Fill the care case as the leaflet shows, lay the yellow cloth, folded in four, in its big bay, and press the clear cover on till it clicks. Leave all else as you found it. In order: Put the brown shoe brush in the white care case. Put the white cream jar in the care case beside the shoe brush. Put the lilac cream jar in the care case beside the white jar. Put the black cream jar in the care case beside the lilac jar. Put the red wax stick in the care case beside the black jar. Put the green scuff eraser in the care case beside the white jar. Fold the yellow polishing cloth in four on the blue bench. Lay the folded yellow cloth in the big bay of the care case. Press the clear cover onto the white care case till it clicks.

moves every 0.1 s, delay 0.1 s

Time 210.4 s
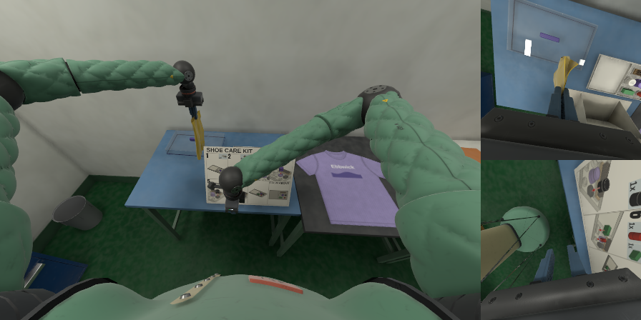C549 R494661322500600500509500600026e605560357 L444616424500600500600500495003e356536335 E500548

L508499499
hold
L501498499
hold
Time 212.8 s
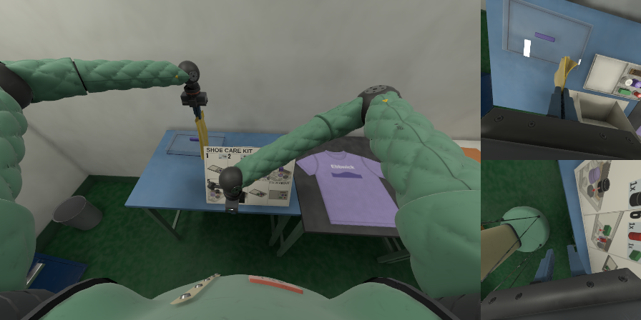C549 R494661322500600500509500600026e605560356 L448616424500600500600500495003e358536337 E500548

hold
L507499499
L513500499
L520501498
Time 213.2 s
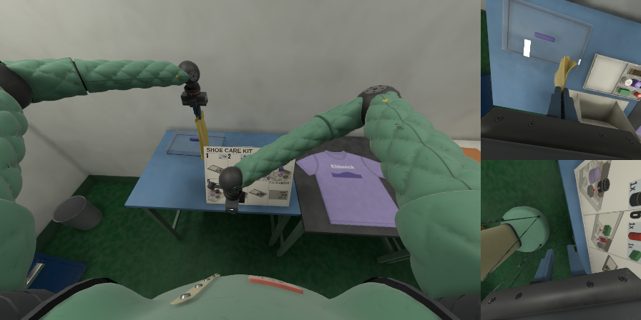C549 R494661322500600500509500600026e605560357 L449616424500600500600500495003e359536337 E500548

L526502498
L531502498
L532502498e528504519
L533503498e528503518
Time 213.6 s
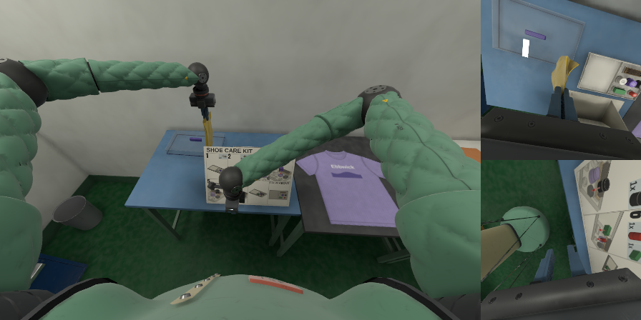C549 R494661322500600500509500600026e605560356 L459618424500600500600500495003e365537342 E500548

L531503498
L529504498
L529505498
L527506497
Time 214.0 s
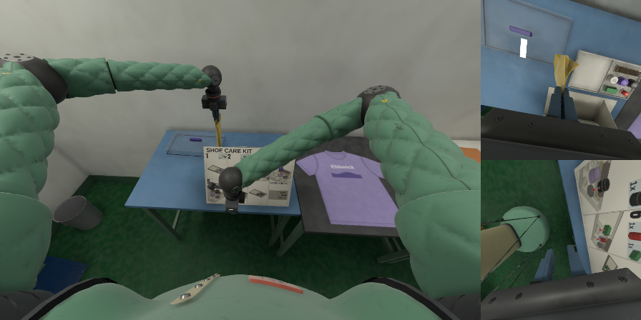C549 R493661322500600500509500600026e605560356 L472620424500600500600500495003e374537347 E500548

L525507497
L524507498
L524507497
L523507497
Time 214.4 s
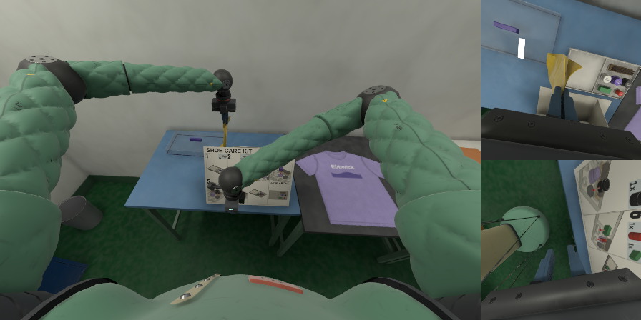C549 R493661322500600500509500600026e604560356 L483624423500600500600500495003e382540352 E500548

L523508498
L523508498
L522508498e523509509
L521509497e525509510
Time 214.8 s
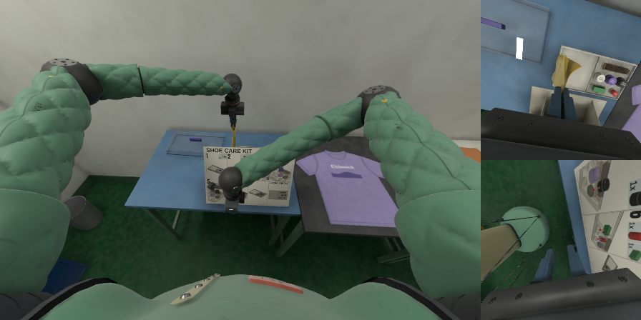C549 R493661322500600500509500600026e604560356 L493628423500600500600500495003e389542355 E500548

L520509497
L520511497
L519513497
L518513498
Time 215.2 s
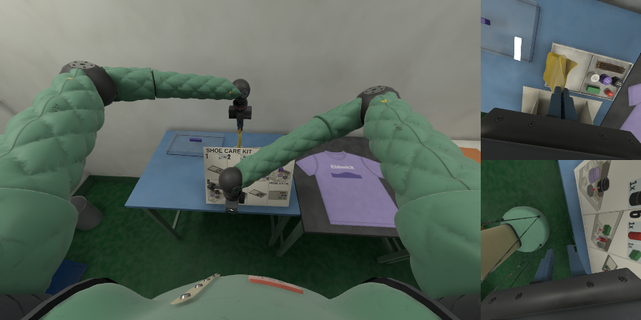C549 R493662322500600500509500600026e604560356 L502633422500600500600500495003e397545358 E500548

L518515498
L518516498
L518516498
L518516497
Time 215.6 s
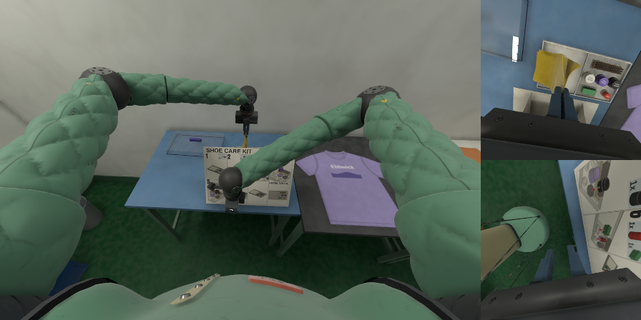C549 R493662322500600500509500600026e604560356 L510640422500600500600500495003e404549360 E500548

L518516497
L518515498
L518516498
L517516497
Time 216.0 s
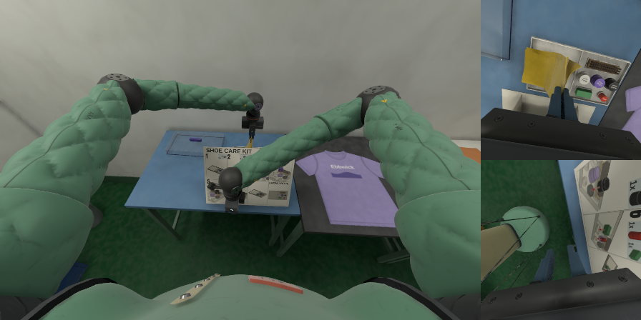C549 R493661322500600500509500600026e604560356 L518648421500600500600500495003e412554362 E500548

L516514497
L514511498
L510508498
L505504498
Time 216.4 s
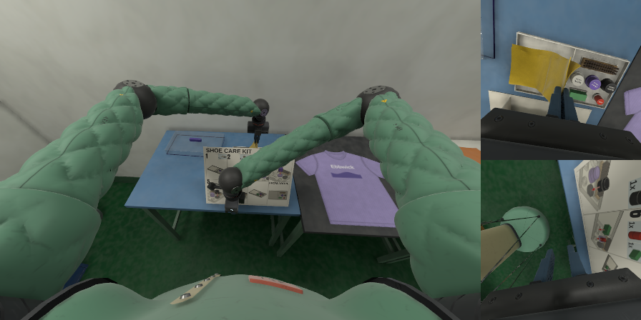C549 R493662322500600500509500600026e604560356 L525655420500600500600500495003e419559363 E500548

L501500499
hold
hold
hold
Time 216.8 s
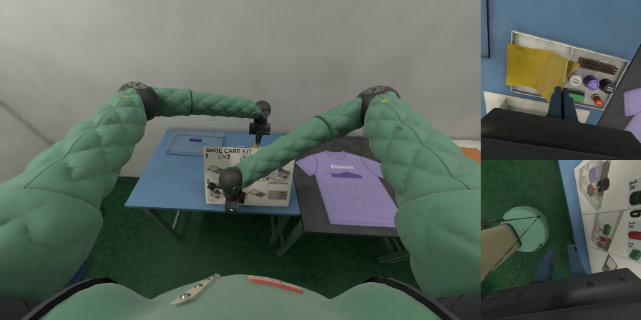C549 R493661322500600500509500600026e604560356 L526656420500600500600500495003e420560363 E500548

hold
L498498499
L497498500
hold
hold
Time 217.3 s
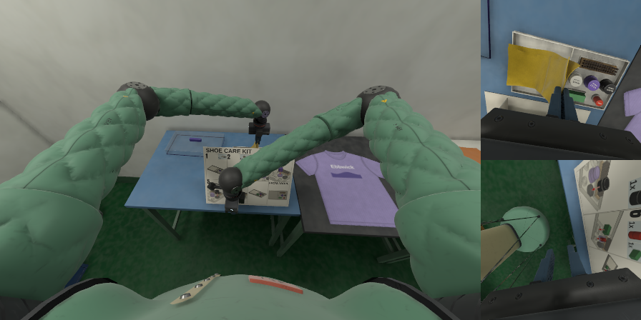C549 R493662322500600500509500600026e604560356 L526656421500600500600500495003e420560363 E500548

hold
hold
L504498498
L509499499
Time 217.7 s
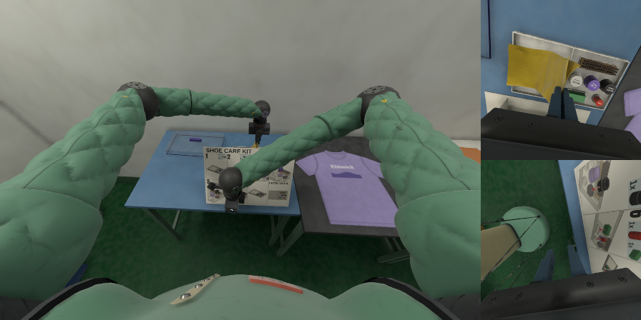C549 R493662322500600500509500600026e604560356 L526656421500600500600500495003e420560363 E500548

L512499499
L512499498
L512498498
L509498499
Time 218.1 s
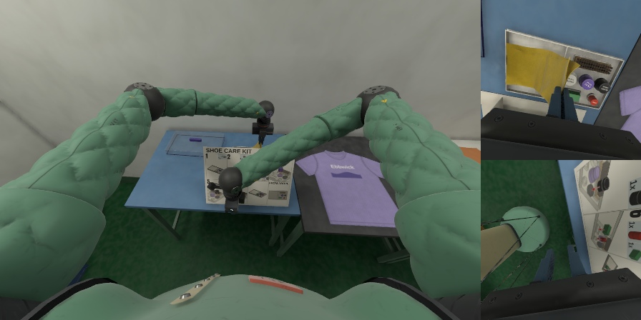C549 R493662322500600500509500600026e604560356 L531657420500600500600500495003e424560363 E500548

L504498499
L501499499
hold
hold
hold
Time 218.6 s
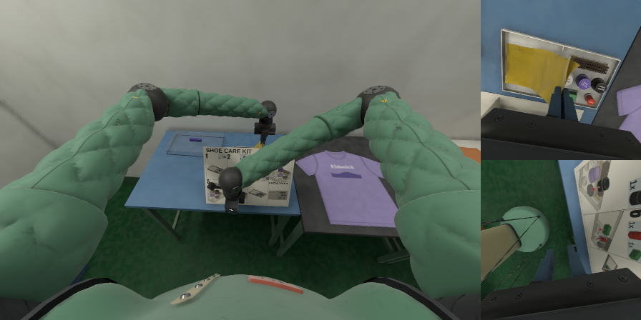C549 R493661322500600500509500600026e604560356 L533657421500600500600500495003e427561363 E500548

hold
L502499498
L505499498e514504501
L506500498
L503500498
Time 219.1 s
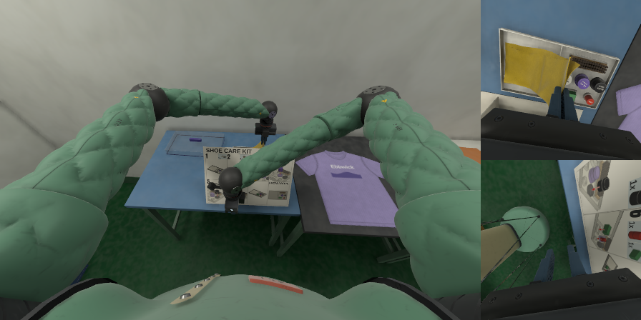C549 R493662322500600500509500600026e604560356 L534657420500600500600500495003e428561364 E500548

L495501498500500498500
L485500499500500495500
L476502500500500493500
L472503499499500492500
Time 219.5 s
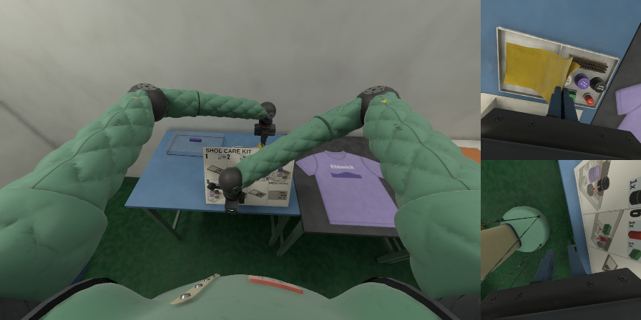C549 R493662322500600500509500600026e603560356 L532658420503600500600497495003e424561363 E500548

L469504499499500491500
L470504500500500491500
L472505500500500491500
L473507499499500492500
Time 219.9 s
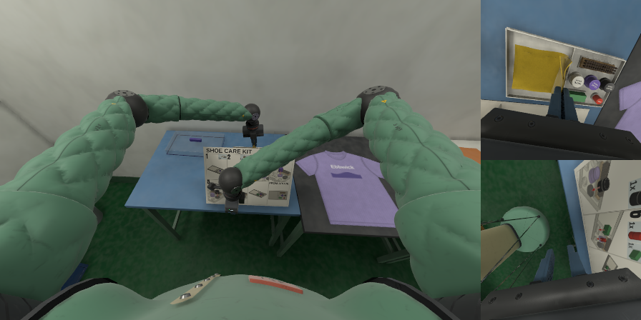C549 R493662322500600500509500600026e604560356 L521660421516599500599484495003e408565360 E500548

L475510499499500492500
L478511500500500492500
L481515499500500492500
L484515499500500492500
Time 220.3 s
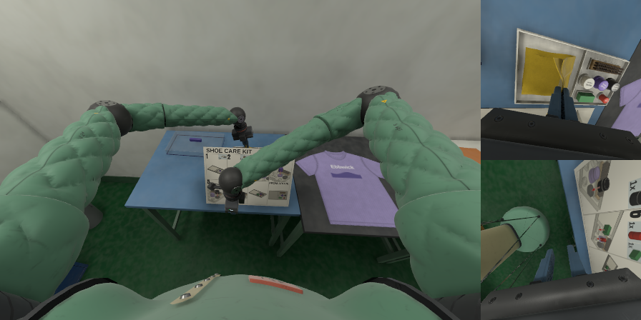C549 R493662322500600500509500600026e604560356 L510665421527596499596473495003e394572355 E500548

L487516499500500492500
L489516499500500492500
L490517498499500492500
L492516498499500492500
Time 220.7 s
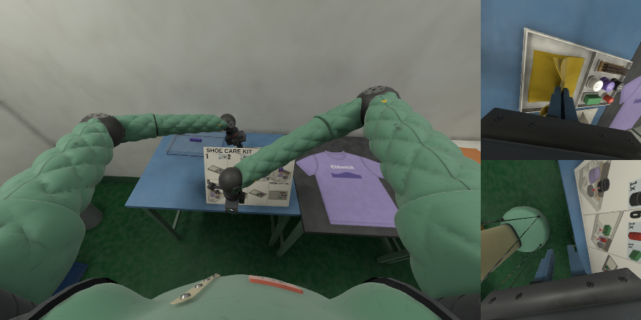C549 R493662322500600500509500600026e604560356 L504672421538592498592462495003e386580350 E500548

L493517499500500493500
L493516499500500493500
L494515499500500494500
L495512499500500495500
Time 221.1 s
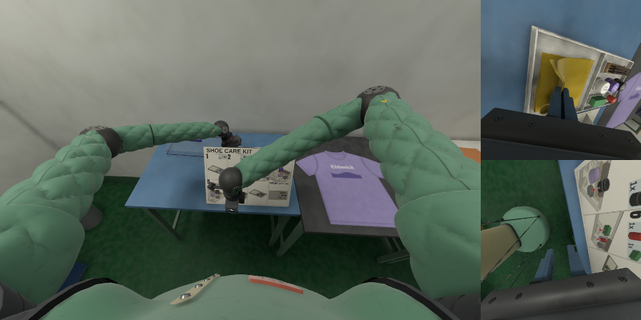C549 R493662322500600500509500600026e604560356 L500680421548587497587451495003e382589345 E500548

L498506499500500497500
hold
hold
hold
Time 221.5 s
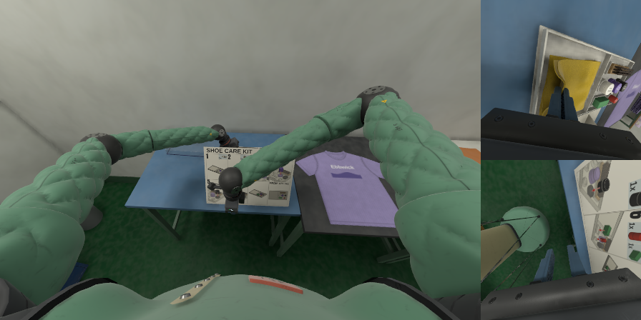C549 R493662322500600500509500600026e604560356 L499684421553585497585447495003e381593343 E500548

hold
hold
L502499498
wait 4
L501498499500500500510
L501498499500500500507
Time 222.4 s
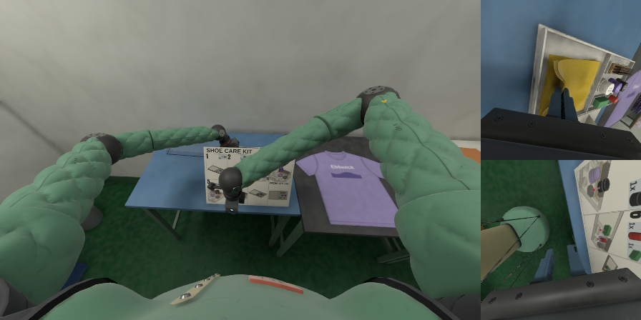C549 R493662322500600500509500600026e604560357 L499684421553585497585447495003e381593343 E500548

hold
hold
L500498499500500500505
L499498499
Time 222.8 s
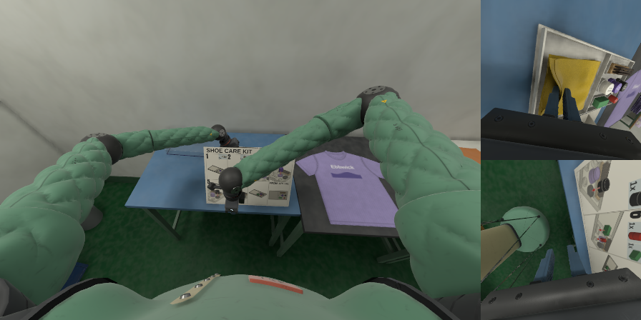C549 R493662322500600500509500600026e604560356 L499684421553585497585447495009e381593343 E500548

L496498499
L494497499
L492495499
L491492499e499498501
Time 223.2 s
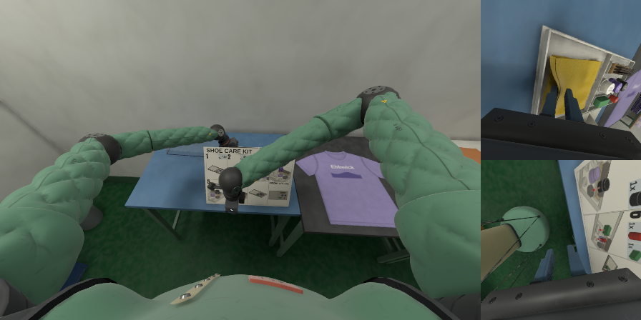C549 R493662322500600500509500600026e604560356 L497684421553585497585447495015e380593342 E500548

L490489500
L490485500500500500503
L485481503501498504506
L480481506501494510500
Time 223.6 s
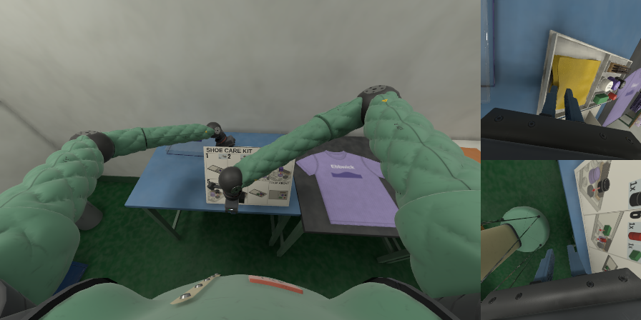C549 R493661322500600500509500600026e605560356 L493679421553585497585447495015e376589341 E500548

L476479508500491515504
L473479509499490518500
L474479510499490518500
L478482507498492515500
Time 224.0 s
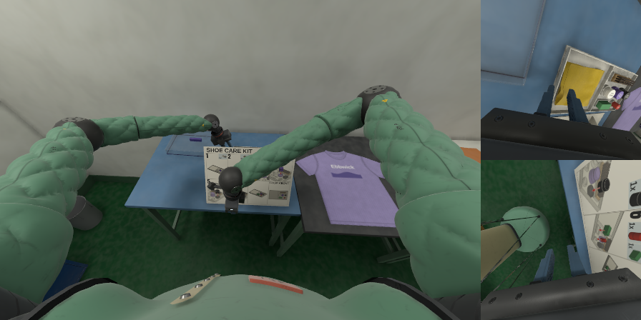C549 R494661322500600500509500600026e605560357 L482671425535594502593465506025e374576344 E500548

L486488504499495510500
L494494501
L499497499500500501503
hold
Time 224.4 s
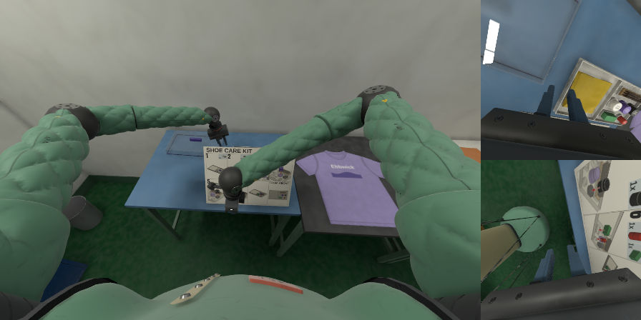C549 R493661322500600500509500600026e604560356 L475666427521598504597479514025e374568346 E500548

hold
hold
hold
hold
L489497505499490502500
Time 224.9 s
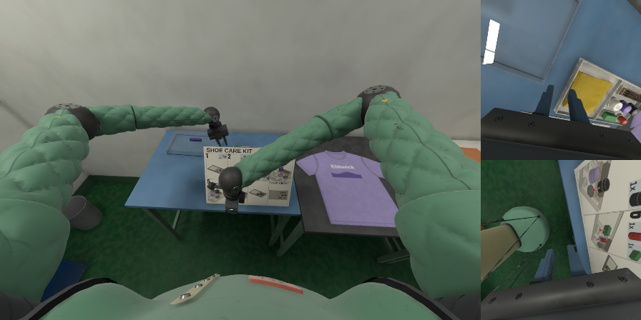C549 R493661322500600500508500600026e605560356 L475666427521598503597479514028e374568346 E500548

L476495512499480503503
L466493517499473504500e499494500
L460492519498469505506
L458491521497467505500
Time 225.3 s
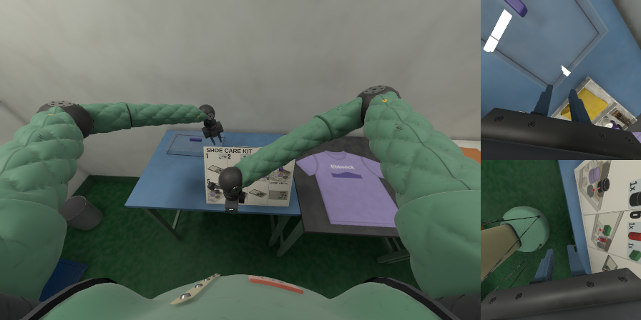C549 R493662322500600500509500600026e605560356 L464665433514599507588484544035e372566345 E500548

L459494520497467504500
L460496519497468504500
L458498519496467504505
L458502519495466503500
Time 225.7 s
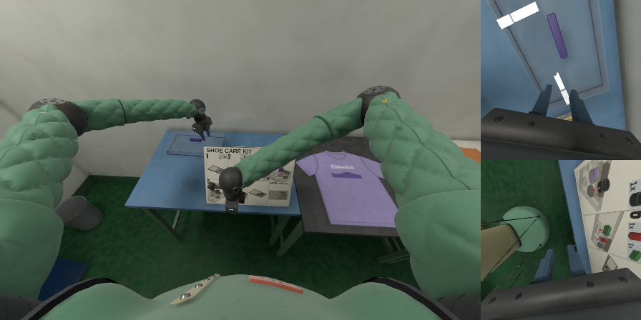C549 R494662322500600500509500600026e605560356 L445663443505600507557492582040e370563344 E500548

L460505518496467502500e515508509
L468506514497473502500
L477504511497480501500
L488501505498489501500
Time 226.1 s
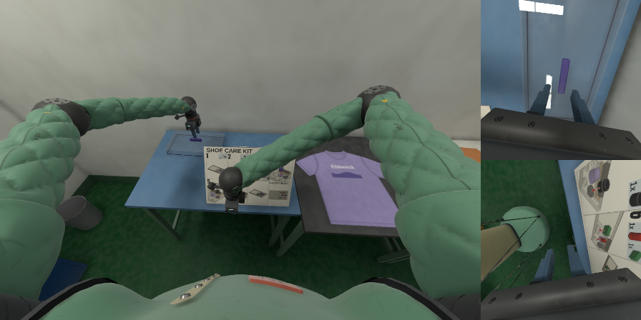C549 R494661322500600500508500600026e605560356 L429666450501600501515499599039e371564345 E500548

L497499500
hold
hold
L500509499
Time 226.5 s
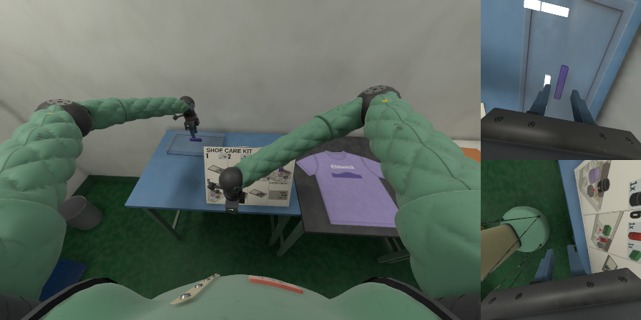C549 R494661322500600500508500600026e605560356 L427667451500600500509500600039e372564345 E500548

L499521499500502500500
L499525498
L500520499
L501511499
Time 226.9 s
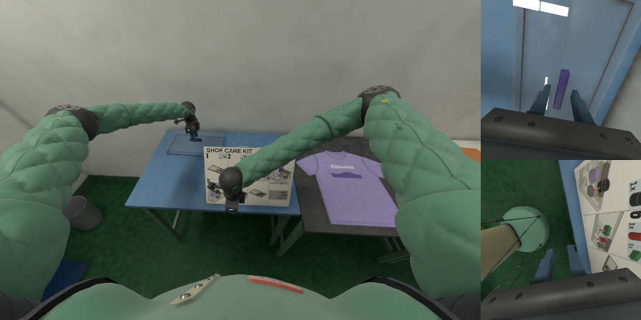C549 R494661322500600500509500600026e605560356 L426675451500600499511501599039e374569346 E500548

hold
hold
L501497498501500500460
hold
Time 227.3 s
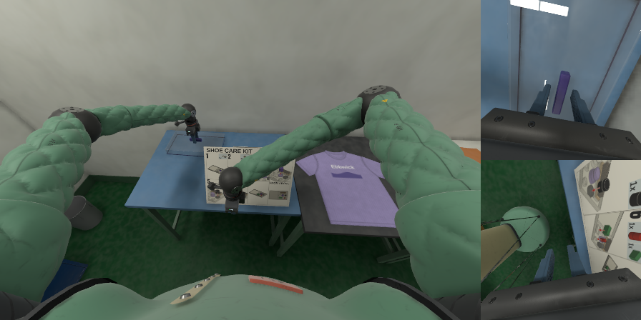C549 R494661322500600500508500600026e605560356 L427678451500600500511500599039e375571346 E500548

hold
hold
hold
hold
L501485499
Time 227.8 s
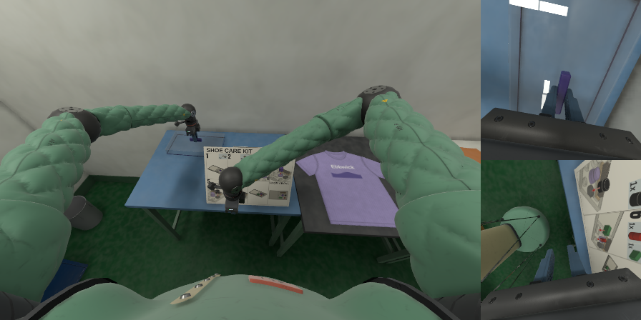C549 R494661322500600500509500600026e605560356 L427677451500600500511500599016e375571346 E500548

L503472498
L512466496
L525468491
L541479487
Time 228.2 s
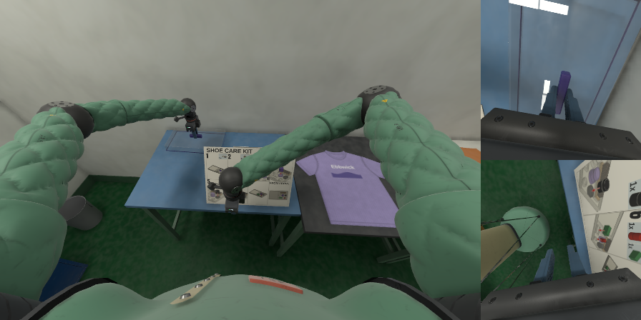C549 R494661322500600500508500600026e605560356 L430667450500600501511499599016e372566345 E500548

L553491483500499501500
L557498481e529504515
L559498482e531504515
L559498481499500499500e533505515
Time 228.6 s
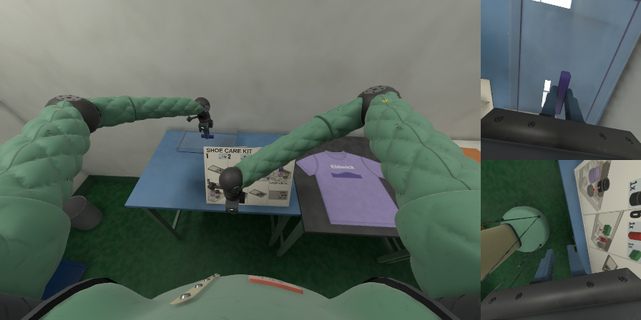C549 R494662322500600500509500600026e605560356 L452664443499600501510499600016e377563349 E500548

L559497480
L556496481500499500500
L557498481
L559498481
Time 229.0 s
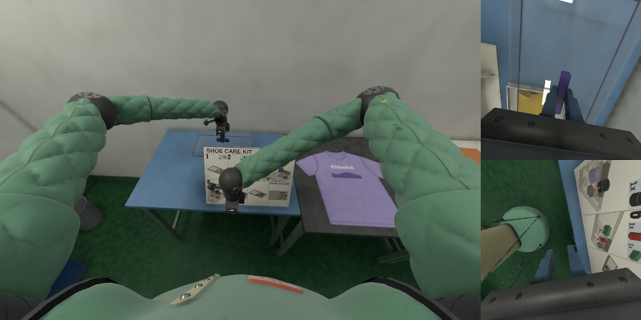C549 R493662322500600500509500600026e604561356 L477665435500600500509500600015e388563354 E500548

L558498481
L559498481
L557498481500499500500e545507512
L558498480
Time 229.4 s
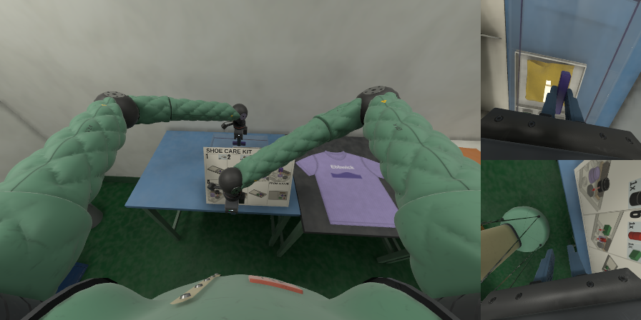C549 R493662322500600500509500600026e604561356 L502665427500600500508500600015e402565358 E500548

L556498481
L551499483
L542501486
L526509490501499499500
